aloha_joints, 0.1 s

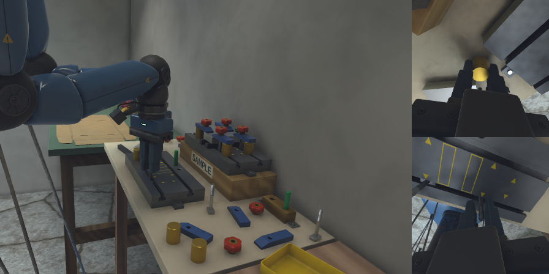R joints -32 -7 109 0 -101 3, 342 -49 776, 1 0 -100, 50 -87 0, 16. L joints -8 -1 97 0 -96 -53, 424 170 742, -1 0 -100, -87 -50 0, 25. Torso joints 671. Base. Camera 142 -702 1046, 45 85 -27, 89 -45 8
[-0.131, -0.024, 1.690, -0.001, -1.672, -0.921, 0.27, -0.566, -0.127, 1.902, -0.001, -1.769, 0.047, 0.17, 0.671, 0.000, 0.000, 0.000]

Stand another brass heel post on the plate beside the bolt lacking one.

[-0.132, -0.025, 1.734, -0.002, -1.715, -0.920, 0.00, -0.563, -0.126, 1.946, -0.001, -1.814, 0.044, 0.17, 0.671, 0.000, 0.000, 0.000]
